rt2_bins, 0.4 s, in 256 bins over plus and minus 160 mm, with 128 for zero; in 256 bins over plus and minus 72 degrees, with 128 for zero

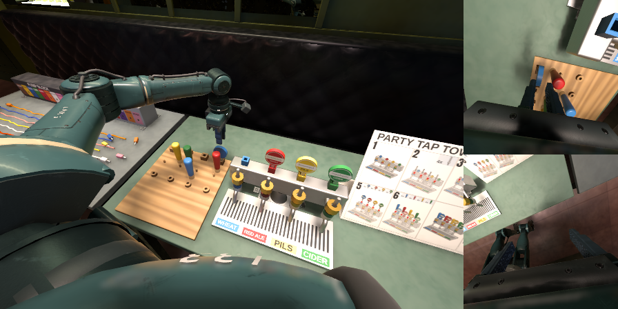R 309 -368 384, 0 0 -100, 0 -100 0, 110. L 519 348 147, 0 0 -100, -98 -21 0, 20. Base. Head 32 45. Camera 98 43 583, 60 37 -71, 52 -85 0

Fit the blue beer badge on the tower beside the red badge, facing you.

0 128 128 128 128 128 128 0 128 132 115 128 128 128 208 128 128 128 128 128
